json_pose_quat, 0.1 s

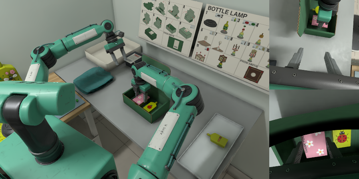R 634 81 44, 0 1 -100, -21 -98 -1, 59. L 693 255 209, -10 -46 -88, -98 21 0, 56. Base. Camera -18 -377 837, 58 45 -67, 57 -82 -5
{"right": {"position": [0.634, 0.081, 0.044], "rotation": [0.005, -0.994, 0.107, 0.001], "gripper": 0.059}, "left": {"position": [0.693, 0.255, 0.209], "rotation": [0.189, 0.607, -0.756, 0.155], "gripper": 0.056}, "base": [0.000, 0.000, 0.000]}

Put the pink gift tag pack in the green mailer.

{"right": {"position": [0.634, 0.080, 0.036], "rotation": [0.004, -0.994, 0.107, -0.002], "gripper": 0.045}, "left": {"position": [0.692, 0.256, 0.209]}}
